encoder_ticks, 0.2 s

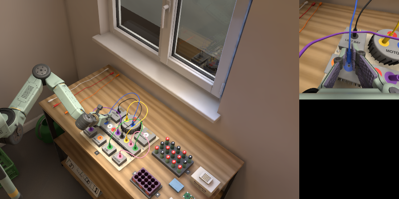R joints -34 104 101 130 134 94 -116, 732 -123 861, 76 22 -61, 28 -96 0, 12. Torso joints 617. Base. Camera 74 -1058 2170, 52 47 -71, 71 -71 4
1658,3235,3199,3531,3572,3120,725,12,617,0,0,2048

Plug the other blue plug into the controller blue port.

1661,3232,3203,3535,3576,3124,719,10,617,0,0,2048
